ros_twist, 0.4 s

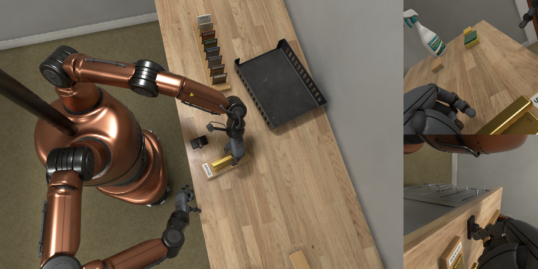R 370 -337 82, 64 13 -76, -20 98 -1, 61, tips 13 -11 103, 12 89 103, 5 37 62, -8 34 55. L 535 -219 80, -25 -11 -96, -24 97 -5, 27, tips 12 -12 105, 13 -66 105, 5 -37 62, -8 -34 56. Camera 393 -417 1120, 5 29 -96, 98 -22 -1

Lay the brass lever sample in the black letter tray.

right_twist: {linear: {x: 0.000, y: 0.000, z: 0.000}, angular: {x: 0.00, y: 0.00, z: 0.00}}
right_gripper: {position: 0.061}
right_thumb: {thumb_x: 0.000, thumb_y: 0.000, thumb_z: 0.000}
right_index: {index_x: 0.000, index_y: 0.000, index_z: 0.000}
right_middle: {middle_x: 0.000, middle_y: 0.000, middle_z: 0.000}
right_ring: {ring_x: 0.000, ring_y: 0.000, ring_z: 0.000}
left_twist: {linear: {x: -0.005, y: -0.001, z: -0.037}, angular: {x: 0.00, y: 0.01, z: 0.02}}
left_gripper: {position: 0.027}
left_thumb: {thumb_x: 0.000, thumb_y: 0.000, thumb_z: 0.000}
left_index: {index_x: 0.000, index_y: 0.000, index_z: 0.000}
left_middle: {middle_x: 0.000, middle_y: 0.000, middle_z: 0.000}
left_ring: {ring_x: 0.000, ring_y: 0.000, ring_z: 0.000}
